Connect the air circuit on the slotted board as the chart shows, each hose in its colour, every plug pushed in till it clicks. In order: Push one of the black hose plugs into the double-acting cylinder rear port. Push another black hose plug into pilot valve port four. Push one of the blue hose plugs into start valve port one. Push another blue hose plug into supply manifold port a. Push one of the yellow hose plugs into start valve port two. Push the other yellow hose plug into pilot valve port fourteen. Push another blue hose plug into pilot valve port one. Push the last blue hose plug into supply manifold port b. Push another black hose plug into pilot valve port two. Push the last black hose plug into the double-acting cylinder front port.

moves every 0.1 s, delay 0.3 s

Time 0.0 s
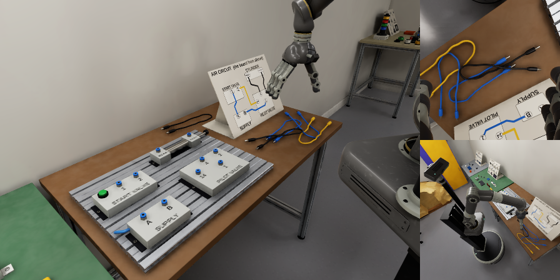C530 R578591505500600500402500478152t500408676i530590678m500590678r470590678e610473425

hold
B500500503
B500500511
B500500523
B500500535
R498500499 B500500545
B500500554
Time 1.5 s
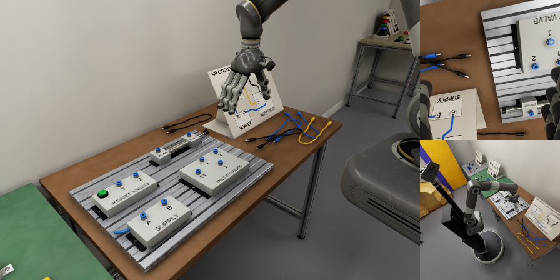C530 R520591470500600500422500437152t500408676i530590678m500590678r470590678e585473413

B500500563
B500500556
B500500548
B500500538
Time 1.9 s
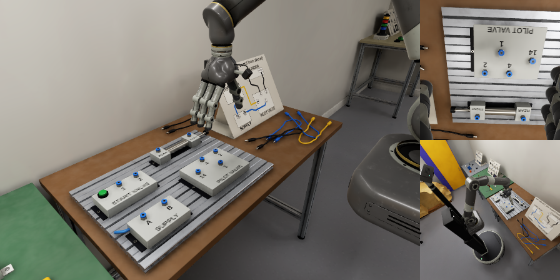C530 R501591446500600500437500423152t500408676i530590678m500590678r470590678e576473404

B500500527
B500500516
R501500502 B502500507
B511500507
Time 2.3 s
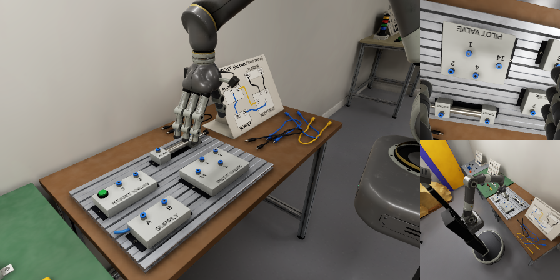C530 R493591433500600500445500417152t500408676i530590678m500590678r470590678e571473398

B525500516
B540501526
R497501500 B550501533
B554502535
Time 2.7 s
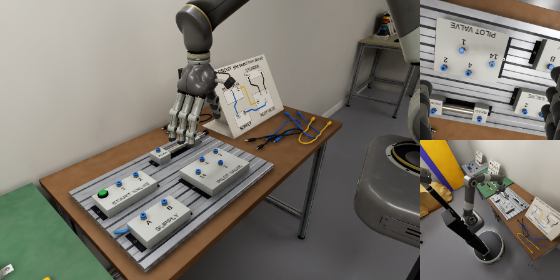C530 R487591432499600500448500415152t500408676i530590678m500590678r470590678e566473399

R500500500 B553502535
B547501530
B536501523
B522500515
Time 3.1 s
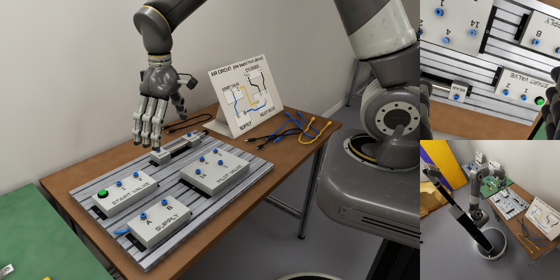C530 R460591428500600500457500410152t500408676i530590678m500590678r470590678e542473404

hold
hold
hold
hold
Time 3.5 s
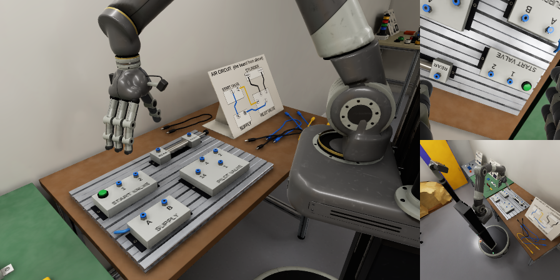C530 R448591426500600500461500408152t500408676i530590678m500590678r470590678e531473405

hold
hold
hold
Ri500504498r500504498
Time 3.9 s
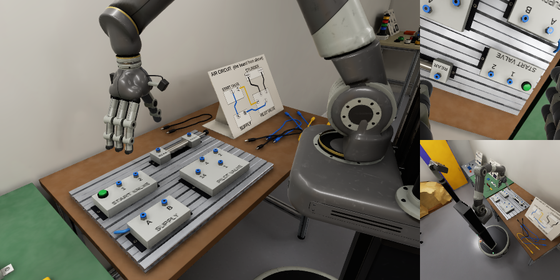C530 R448591426500600500461500408152t500408676i530590678m500590678r470590678e532473405

Ri500515493r500515493
Ri500524487r500524487
Ri500528483r500528483
Ri500522484r500522484
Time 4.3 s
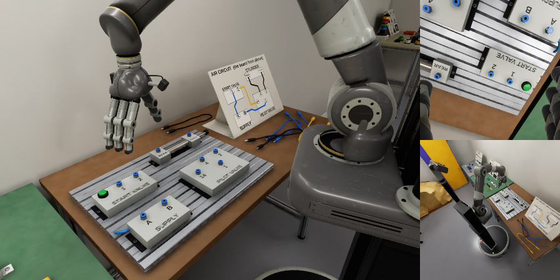C530 R448591426500600500461500408152t500408676i530598675m500590678r470598675e532473405

hold
hold
Ri500505496r500503497
Rt500503500i500504496m500498500r500504496
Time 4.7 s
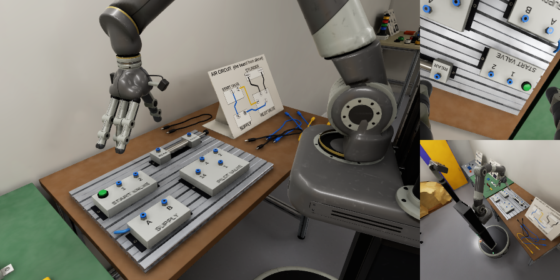C530 R448591426500600500461500408152t500407676i530621660m500590678r470621660e532473405

R501496501500502500500t500511500m500489500
R502490503500505500500t500512500m500488500
R503480506499509499500t500511499m500489499
R505470509499514499500t500509499m500490499
R507461513499519498500t500507500m500489500
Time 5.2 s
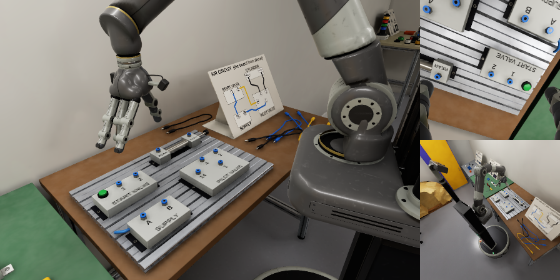C530 R449589426500600500458500409141t500416677i530624657m500581679r470620661e533472405

R509453516499524498500t500506500m500488500
R510452518499527498500t500506500m500488500
R511455519499528497500t500507500m500488500
R511460518498528497500t500508500m500488500
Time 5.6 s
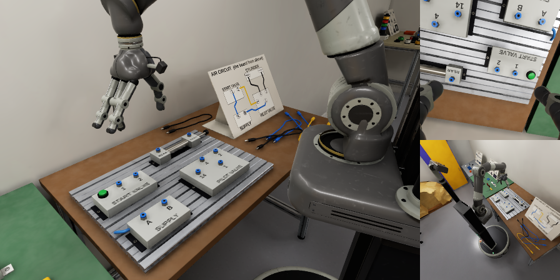C530 R452572431501600498434499425120t500425676i530624657m500568678r470620661e539469403

R511464518499528497500t500508499m500488500
R512469519499529496500t500509499m500488498
R512472518499529496500t500509500m500488493
R512475518499528496500t500509500m500488488
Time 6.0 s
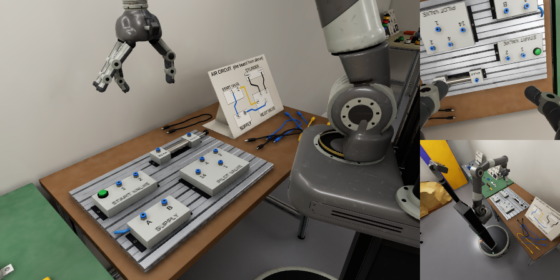C530 R456556438503600495411500455101t500432676i530624657m500556678r470620661e543467402

R512477518500528497500t500510500m500487484
R513479518500528497500t500510500m500489488
R513481517500528496500t500510499m500489494
R513483517500529496500t500512491m500490498
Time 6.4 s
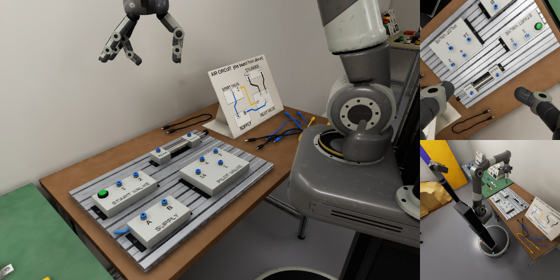C530 R461543446505600492400505498075t500441676i530624657m500540669r470620661e544467404

R513485516500528497500t500512487m500495499
R514487516500528497500t500512484m500495500
R515489517500528496500t500511488
R514491517500528496500t500509493
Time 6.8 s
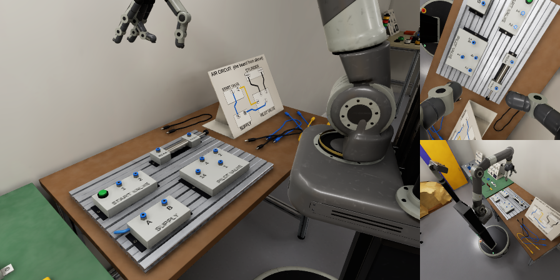C530 R467535454506599490410509542049t500454672i530624657m500527660r470620661e545467405

R514493516500528496500t500507498
R515494515501528496500t500506500
R515496515501528496500t500505501
R515498515501528496500t500503500m500498499
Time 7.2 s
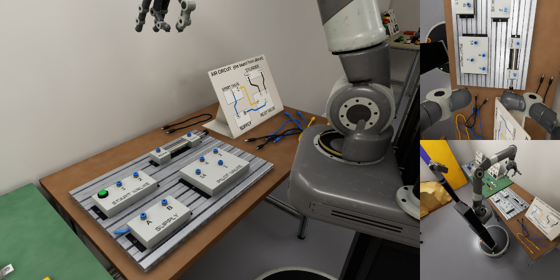C530 R474530462506599487441514580032t500468657i530624657m500523660r470620661e545467407

R515500516501528496500t500504499i500497503m500495498r500503497
R516502515501528496500t500499500i500501500m500499500r500505495
R516504515501528496500t500502499i500498502m500496498r500504497
R516506515501528496500t500501501i500501499m500503501r500505496
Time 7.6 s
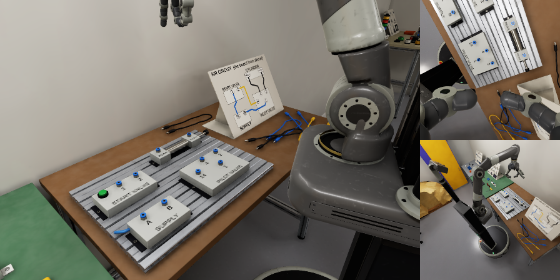C530 R480529468506599486477515596027t500472658i530624657m500523660r470620661e545468408

R516507514501528496500r500505496
R517509514501528496500r500503497
R517511514501528496500t500501500
R517513514502528496500
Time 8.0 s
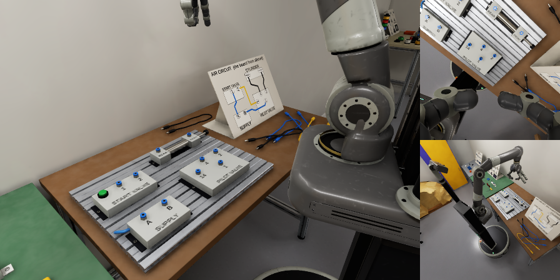C530 R487531475506599484521514597023t500474658i530623658m500521659r470622659e546468409

R517514514502528496500
R518515513502528496500
R518518513502528496500
R518520513502528496500
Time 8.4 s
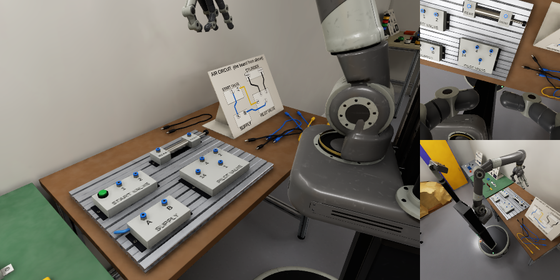C530 R496537482505599484566509575025t500475658i530624657m500523660r470624657e546468410

R518521513502528496500
R518523512502528496500
R519526512502528496500
R519528512502528496500
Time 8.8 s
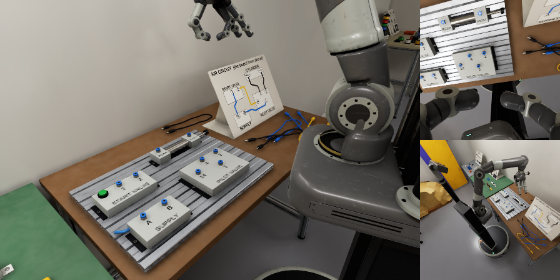C530 R503544487504599484590504544025t500475658i530624657m500523660r470625657e545468411

R519529512502528496500
R519530512502528496500
R520533512502528496500
R520535512502528496500e485508506
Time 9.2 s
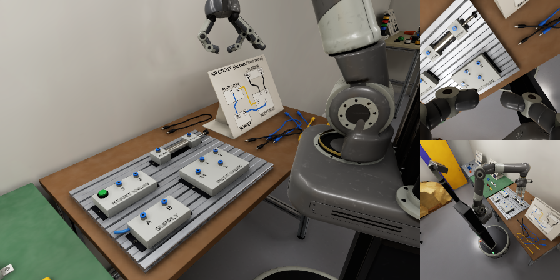C530 R511556492503599484600497502025t500475658i530624657m500523660r470625657e543470413

R520537511503528496500
R519540510503528496500
R520542510503528496500
R520545511503527496500
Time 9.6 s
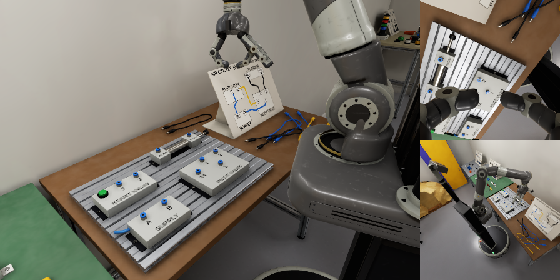C530 R521574498503599485588491454025t500475658i530624657m500523660r470625657e537473417

R519549510502525497500
R518552508502524497500
R518554508503523497500
R516554507503520498500
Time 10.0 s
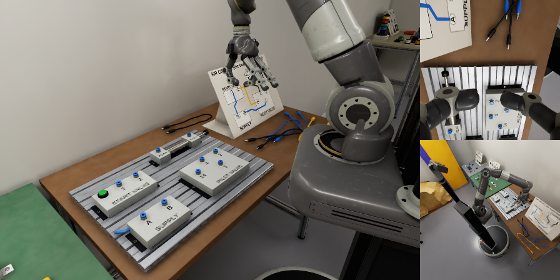C530 R530594503502599487561488421025t500475658i530624657m500523660r470625657e528482424

R513551505502517498500
R510543504502513498500
R506534502502508499500
R503523500502504500500
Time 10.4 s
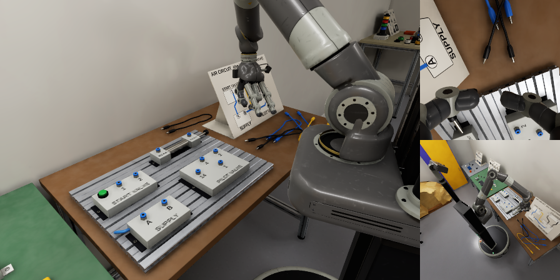C530 R536615506502599488535488407025t500475658i530624657m500523660r470625657e519494434

R501513499
R500506499
R499502500500500500500
R499500500
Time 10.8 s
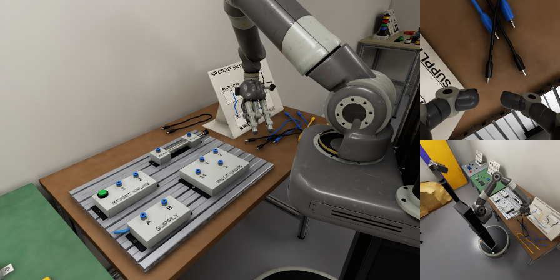C530 R539629507503599490524489403025t500475658i530624657m500523660r470625657e516501438

hold
hold
R503502500500499500500
R507506500501498501500
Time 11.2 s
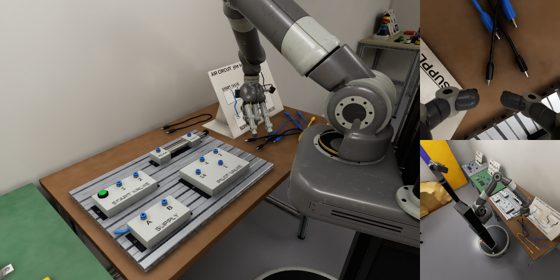C530 R539630507503599490524489403025t500475658i530624657m500523660r470625657e515501438

R513512500502496501500
R519516501503495501500
R519520500503495502500
R516523500502496501500
R510521500502497500500
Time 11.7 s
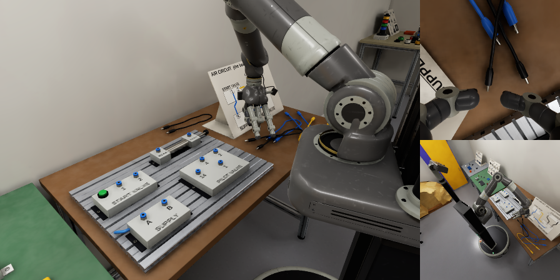C530 R543634507502600492528491404025t500475658i530624657m500523660r470625657e518502441

R503518499
R501511499
R500506499
R500502500
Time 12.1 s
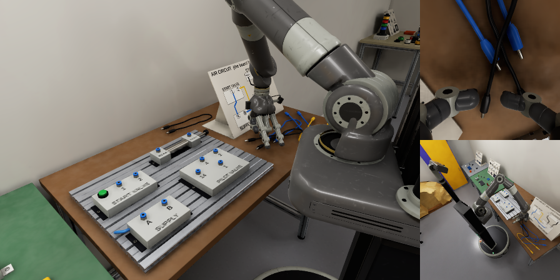C530 R549643507501600495534495406025t500475658i530624657m500523660r470625657e520505446

hold
R500500500
hold
hold
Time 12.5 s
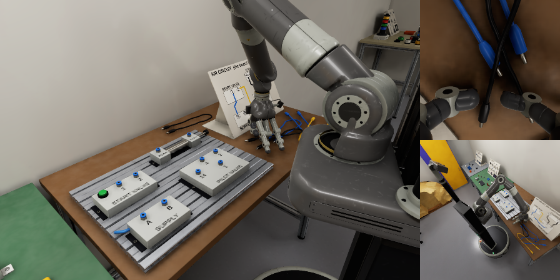C530 R549646507501600495533495406025t500475658i530624657m500523660r470625657e519506447

R500501500
R500502500
R500502500e504499503
R500502499e504499503
Re502500501
R500501500
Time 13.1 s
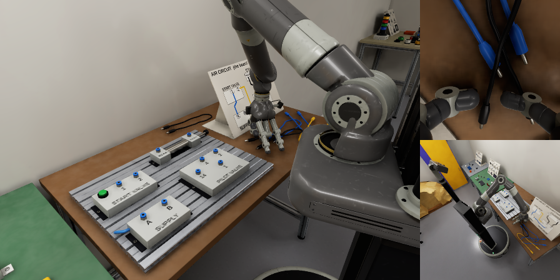C530 R549646507501600495533495406025t500475658i530624657m500523660r470625657e520506448

hold
R500500500
Rt500503500m500498500
Rt500505500m500495500
Rt500505500
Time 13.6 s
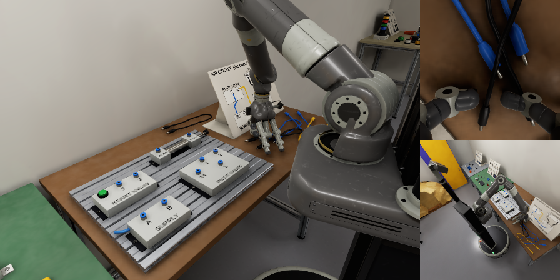C530 R549647507501600495533495406025t500475658i530624657m500523660r470625657e520506448

Rt500504500m500495500
Rt500503500m500495500
Rt500503500m500495500
Rt500503500m500495500
Rt500504500m500495500
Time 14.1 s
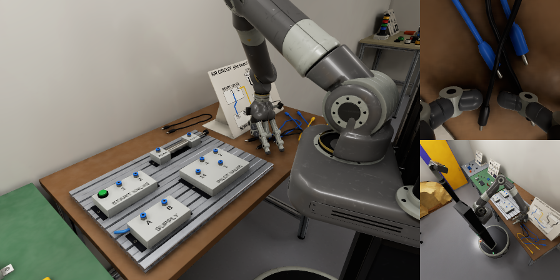C530 R549647507501600495533495406015t500480658i530624657m500518660r470625657e520506448

Rt500504500m500495500
Rt500504500m500495500
Rt500505499m500495500
Rt500505499m500495500
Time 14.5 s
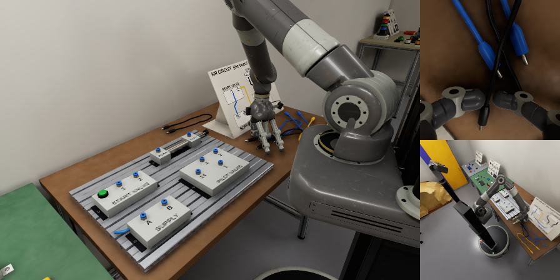C530 R549647507501600495533495406006t500483658i530624657m500512660r470625657e520506448

Rt500506499m500494499
Rt500505496i500498502m500492495r500498502
Rt500511493i500493506m500483489r500493506
R500499500t500516489m500475483
